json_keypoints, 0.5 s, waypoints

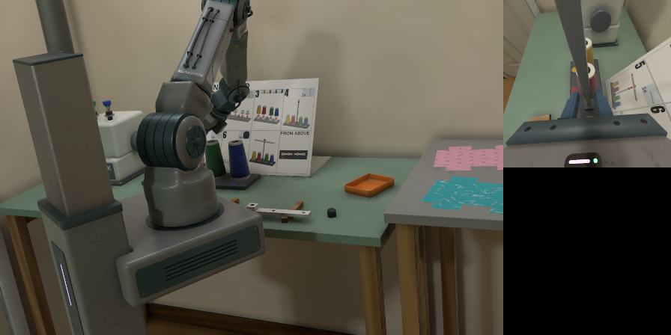R 366 517 133, -35 62 -70, 87 50 1, 30. Base. Camera -426 -1098 595, 49 82 -30, 83 -55 -13
{"arm": {"points": [407.5, 442.3, 217.6, 343.7, 504.3, 133.3, 387.4, 529.3, 133.6]}, "base": [0.0, 0.0, 0.000]}

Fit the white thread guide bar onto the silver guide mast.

{"arm": {"points": [385.1, 341.4, 302.7, 331.8, 399.8, 206.9, 395.0, 406.8, 197.6]}}
